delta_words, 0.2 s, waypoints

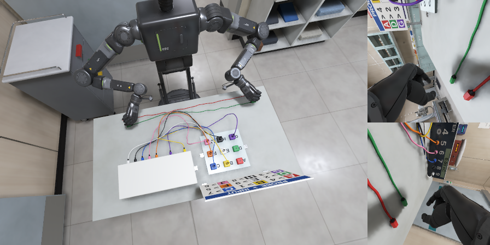R -400 917 372, -79 55 -27, 31 0 -95, 13, tips 16 27 124, 15 66 126, 6 44 74, -10 40 66, -21 39 59. L 417 918 529, 82 55 15, -18 0 98, 13, tips 16 -27 124, 15 -67 126, 6 -44 74, -10 -40 66, -21 -39 60. Base. Camera 1003, -4 93 36, 100 5 0

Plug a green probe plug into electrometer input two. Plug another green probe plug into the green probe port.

R down 12 close 1t501500500i500499500m500500500r500500499l500500500 L down 12 away 1 close 1t500499500i500500500m500500500r500500499l500499500 B500500500
